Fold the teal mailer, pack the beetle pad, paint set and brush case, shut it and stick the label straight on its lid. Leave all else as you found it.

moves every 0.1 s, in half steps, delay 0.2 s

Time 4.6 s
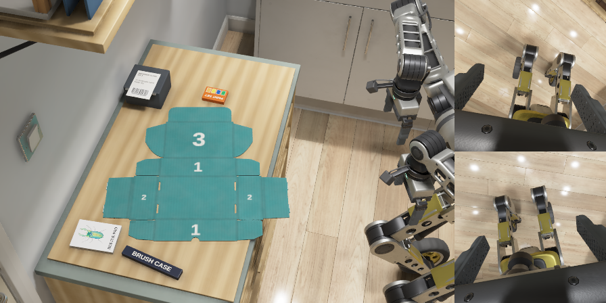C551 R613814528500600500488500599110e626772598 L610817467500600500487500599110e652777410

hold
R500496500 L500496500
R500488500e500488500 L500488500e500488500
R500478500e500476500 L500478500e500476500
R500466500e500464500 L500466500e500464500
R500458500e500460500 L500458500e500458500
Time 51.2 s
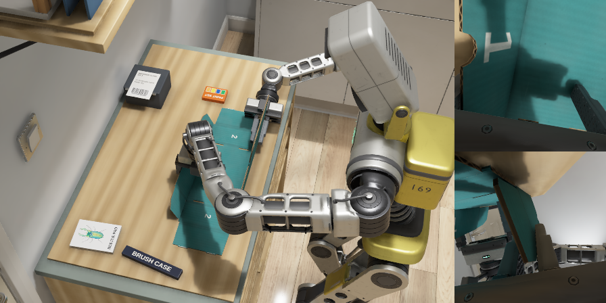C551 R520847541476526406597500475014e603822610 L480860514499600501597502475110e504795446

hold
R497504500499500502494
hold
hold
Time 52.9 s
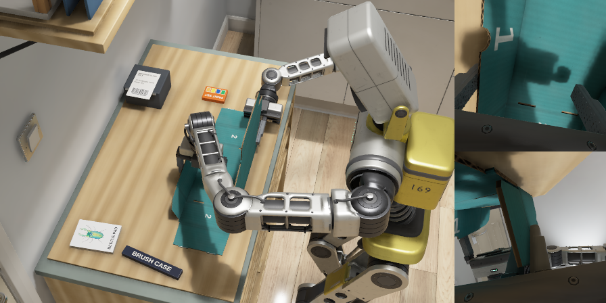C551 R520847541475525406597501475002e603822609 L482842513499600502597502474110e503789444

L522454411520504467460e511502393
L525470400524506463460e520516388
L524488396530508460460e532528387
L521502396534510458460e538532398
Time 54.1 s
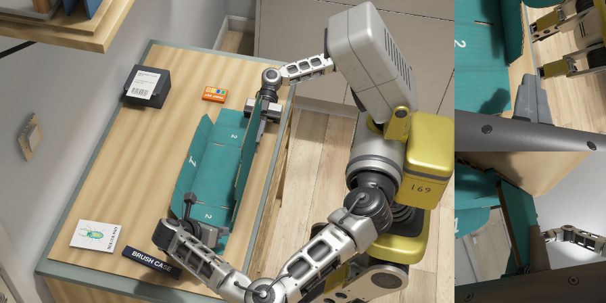C551 R520847541475526407597501475002e603822610 L504846462563562546575464445000e523802391

L517530575
L492516559
R500502500 L469504542
L457498537499500502500
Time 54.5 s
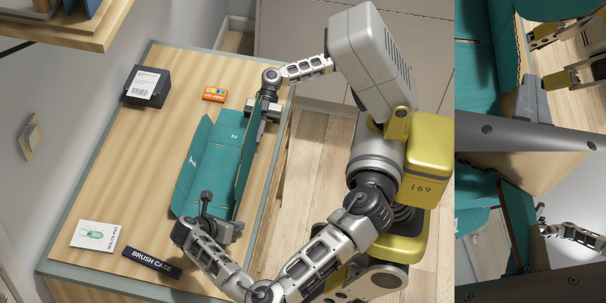C551 R520847541475526407597501475002e603822610 L509853475564561547575464444000e520806396

L450490533486498507500
L452488540470496514500
L460488553456494520500
L473492561448496521500e452454583
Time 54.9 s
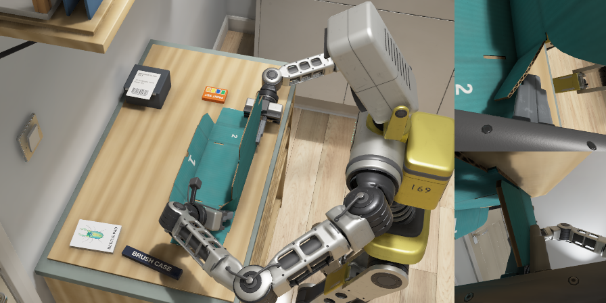C551 R520847541474526407596501474002e603822610 L498851485559571538578462451000e513806407

L495498564450498515500
L514502560455500509500
L531510543466502502500
L536516529474502499500
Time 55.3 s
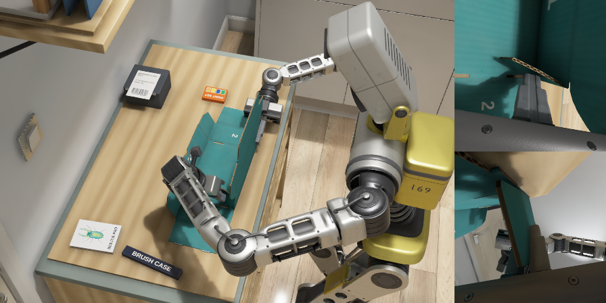C551 R520847541474526407596501474002e603822610 L499851498550586510583456466000e505798427

L531516516485500495500
L519506509494500495500
L493484499496500499500
L464462496494500500500
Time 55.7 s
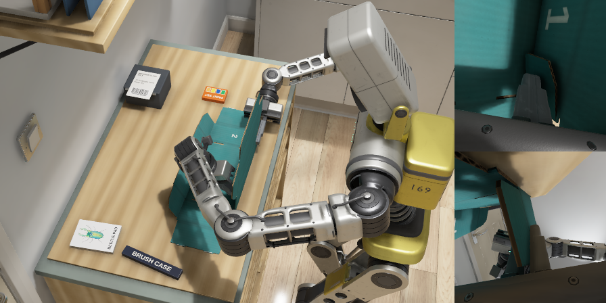C551 R520847541475526407597501474002e603822610 L504853501552585502582451470000e504798434

L444436494496500502500
L433422492496500507540
L414430489496498529540e493440515
L401448489494498547540e495436509
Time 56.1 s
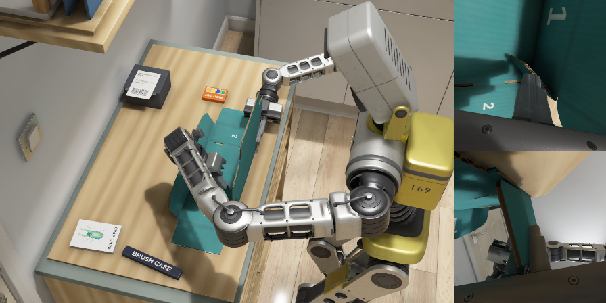C551 R520847541475526407597501474002e603822610 L491839500548588499584454472015e503792439

L410466491492498549540
L433478495494498537540
L463490497497498521540
L486496498501500508530
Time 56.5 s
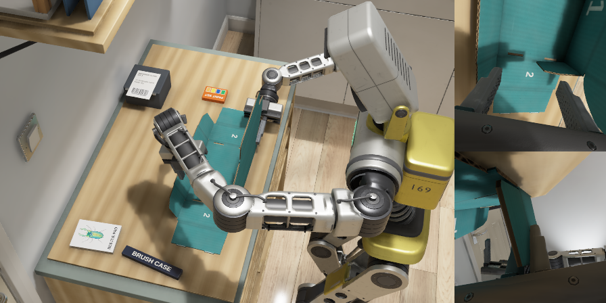C551 R520847541475526407597501474002e603822610 L475832498521598496594479475080e503781440

L498500499500500503500
hold
hold
L496524505
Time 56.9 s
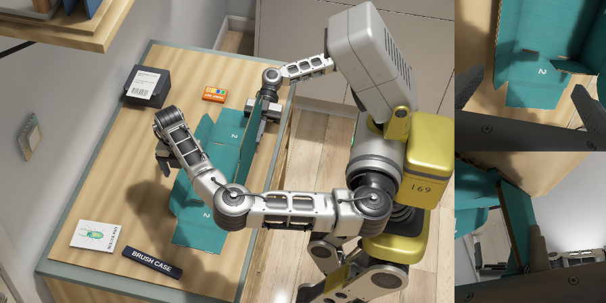C551 R520847541475526407597501474002e603822610 L474832498517599496595483475110e503780439

L494546510
L495560509
L500558503500502500500
L504542498
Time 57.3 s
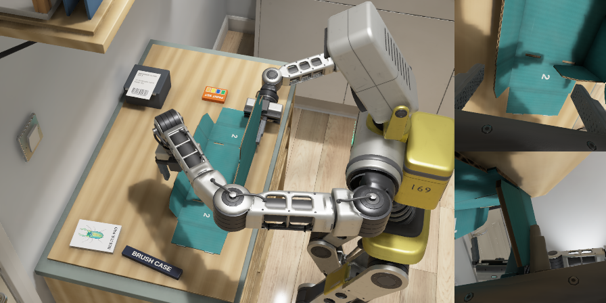C551 R520847541475526407597501474002e603822610 L473841500517598496595483475110e503785441

L508520499
L520506496
L532500491e499494473
L542498488
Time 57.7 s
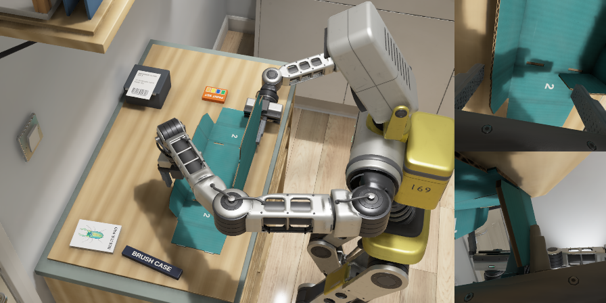C551 R520847541475526407597501474002e603822610 L475845499517598495595483474110e503788440

L546500490
L533504492
L517506496
L506510500500500497500
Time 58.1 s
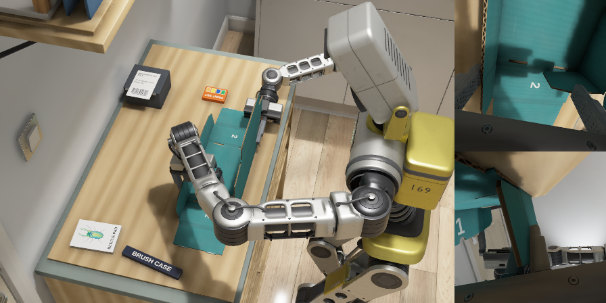C551 R520847541475526407597501475002e603822610 L483845497516599496595483474110e503787433

L503514500
L503514500
L503514500
L504514498
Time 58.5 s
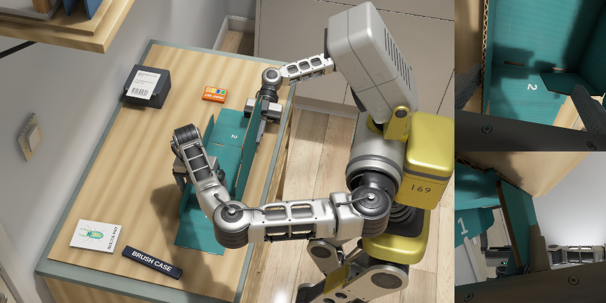C551 R520847541475526407597501475002e603822610 L484847497517598496595482474110e503788433

hold
hold
R500500500500500500500
hold
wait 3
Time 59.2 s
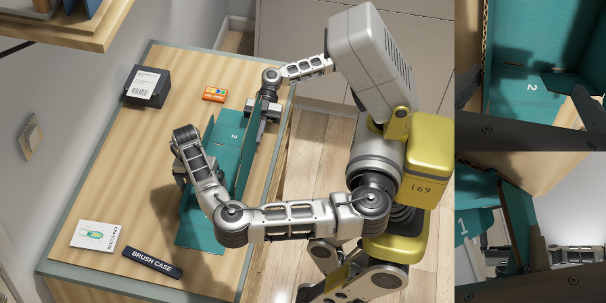C551 R520847541476526407597501475002e603822610 L484847497518598495595481474110e503788433

hold
hold
hold
R500500500500500500511
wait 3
R499492502497500500500
R497468503489500498500
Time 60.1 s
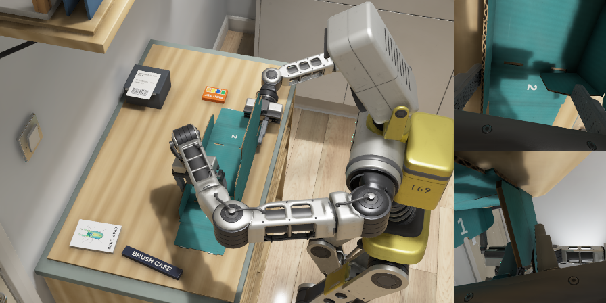C551 R520847541476526406597501475013e603822610 L484847497518598495595481474110e503788433

R493440505480502499500
R493418505473516503500
R493414502474534509500e557494504
R494438500483550507500e575494502
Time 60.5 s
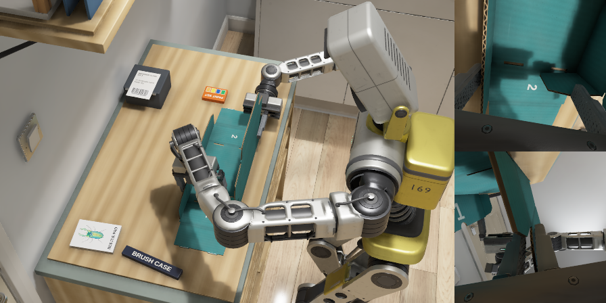C551 R519836542471513405596498470013e605821610 L484847497518598495595481474110e503788433

R498464509495550503500e575492499
R514482533500522500500e555494497
R530492560500492500500e535502493
R543500582497482500500e536510486
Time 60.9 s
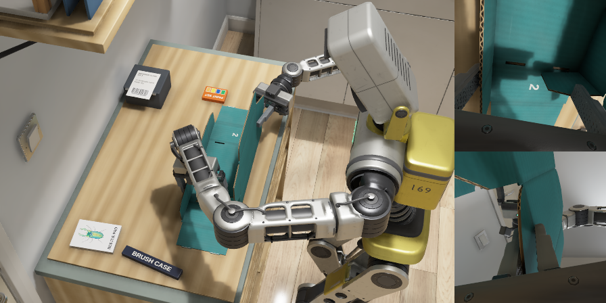C551 R520826544445506417584498445014e619820610 L485847497518598495595481474110e503789433

R553512580500484500500e540514482
R560548547511478494500e528504489 L498508499
R560582510521470491527
R541592483526466491500
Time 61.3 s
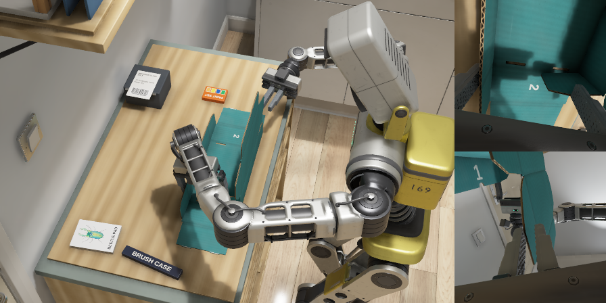C551 R531830559457509410590498456013e627821607 L485847497518598495595481474110e503789433

R516582472525468493532
R498558475515480497500
R484534481506492502500
R468516491
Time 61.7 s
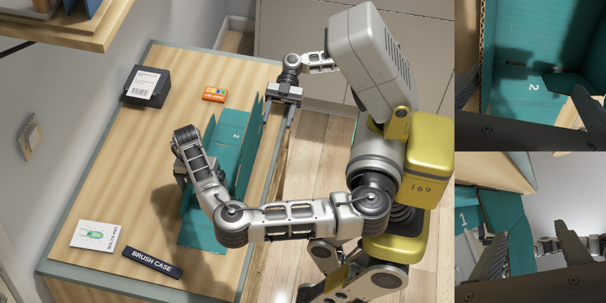C551 R536846554477525406597499476060e620823607 L485847497519598495595481474110e503788433

R453506496502500501500
R443502493
R439502485
R447500467
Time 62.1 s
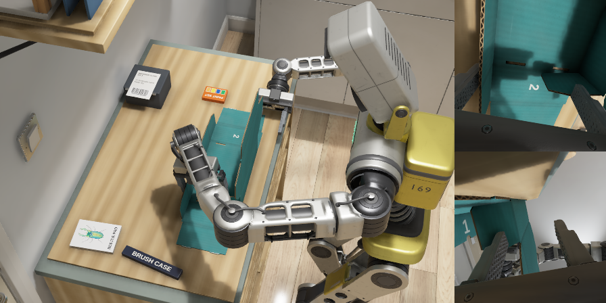C551 R527849553477526406597500477059e611829605 L485847497518598495595481475110e503788433

R460500455
R479500448
R495500448500502500497
R504500459
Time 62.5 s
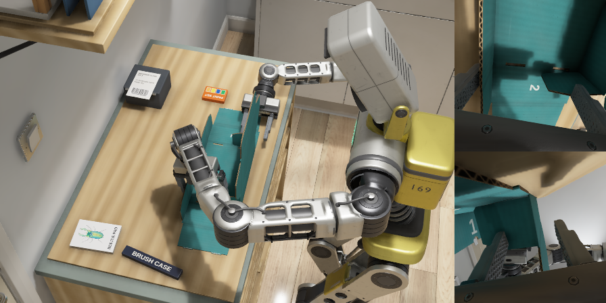C551 R518849545477526406597500476060e603833601 L484847497518598495595481474110e503788433

R504500480500500500460
R504500493500500500460
R503500497500500500483
hold
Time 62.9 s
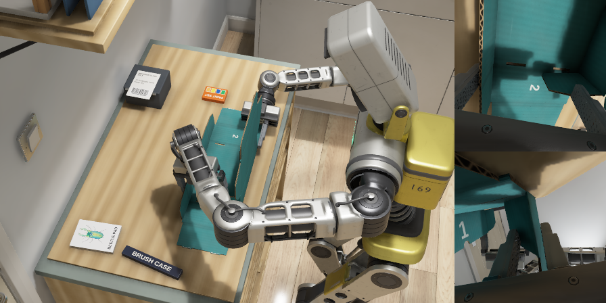C551 R519849539477526406597500476017e603834600 L484847497518598495595481474110e503788433

hold
R500502500500500500497
hold
R499500502500500500503
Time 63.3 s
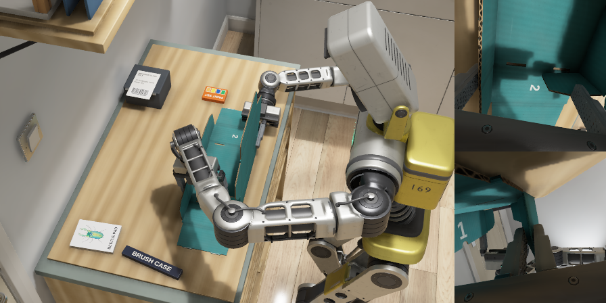C551 R519849539477526406597500476007e603834600 L484847497518598495595481474110e503788433

hold
hold
hold
hold
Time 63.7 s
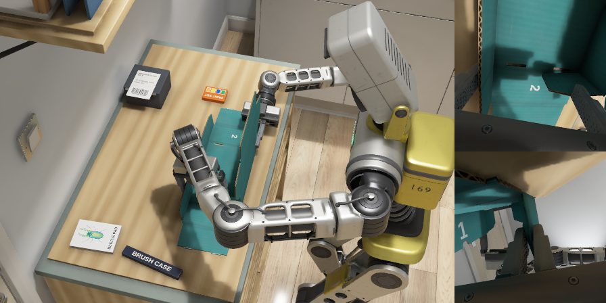C551 R519849539477526406597500476010e603834600 L484847497518598495595481474110e503788433

hold
R500500500500500500495
R500500500500500500495
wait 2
R497500500500500503534
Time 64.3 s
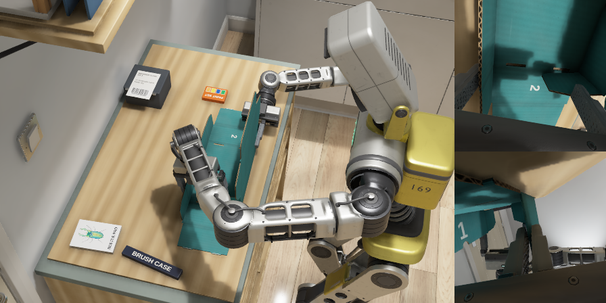C551 R519849539477526406597499476006e603834600 L484847497518598495595481474110e503788433

R495500503
R493496515500498500524
R498490546500498500500
R506480576
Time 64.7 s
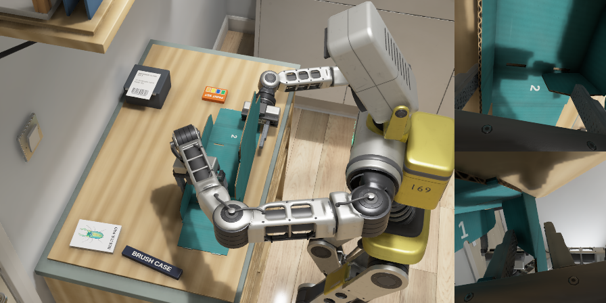C551 R518849540476526406597500476044e602834601 L484847497518598495595481474110e503788433

R510472601
R508468604505498504520
R490476579519492521500
R472486550532484536500
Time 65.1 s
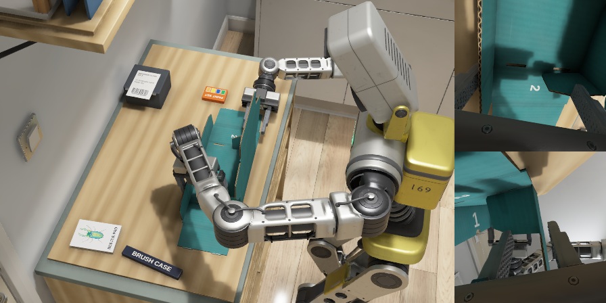C551 R520844557477526406597501476058e604828606 L484848497518598495595481474110e503788433

R466492537540480542500
R463492534542476547500
R461492527544464556500
R459492520546452566500
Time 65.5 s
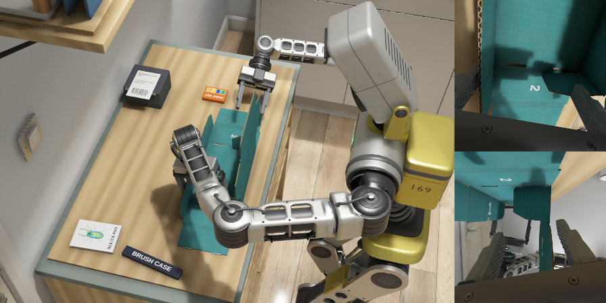C551 R514840570479545413594535495064e596824608 L484847497518598495595481474110e503788433

R456490517548446570500
R454490516549442569500
R457492510549434563500
R461496503548426560500
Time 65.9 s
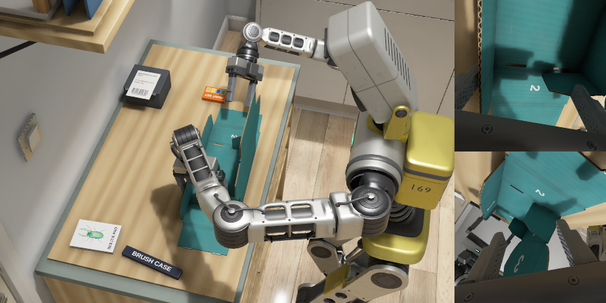C551 R506839574483563424566565539064e583820607 L484848497518598495595481474110e503788433

R459496502548424557500
R457496500549422553500
R461498493547416543500
R465500486546412535500
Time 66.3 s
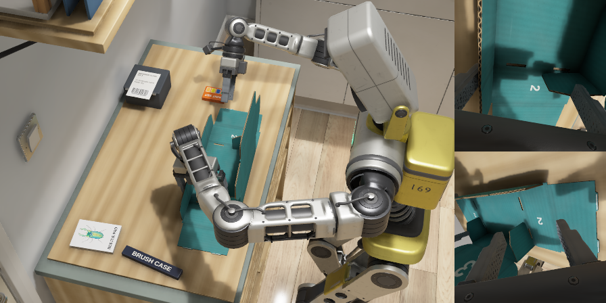C551 R496837575488584447495553585064e571814603 L484848497518598495595481474110e503788433

R468500483548410531500
R466500484547410528500
R469500484541418517500
R472502486534426506500
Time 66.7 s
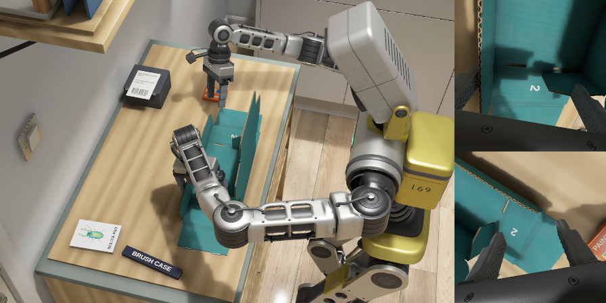C551 R489837572494595470438520576064e559807598 L484848497518598495595481474110e503788433

R472502486533430502500
R475502486530436502500
R485502493520462501500
hold
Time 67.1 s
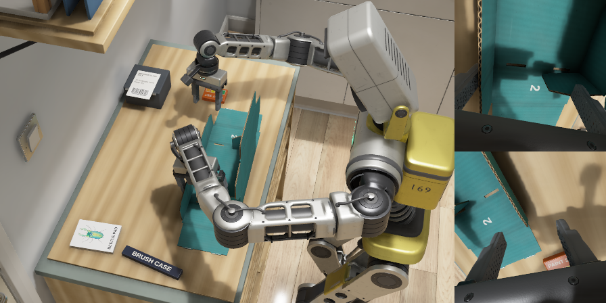C551 R483837569500600494406501534064e549801590 L484848497518598495595481474110e503788433

R499500502
hold
R493500499
R469502502500496500500
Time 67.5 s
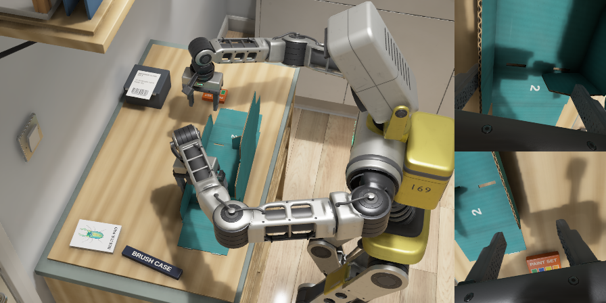C551 R482838569500600500403500524064e549801589 L484848497518598495595481474110e503788433

R446510504500494500500
R452538503
R469566502500498500500
R487578502
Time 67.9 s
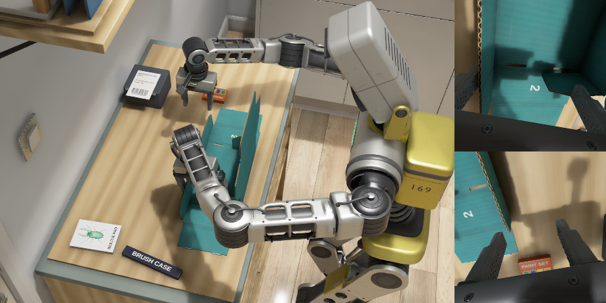C551 R474839569500600500402500522064e543798582 L484848497518598495595481474110e503788433

R503568497
R532540491e525528532
R557514483
R560502473
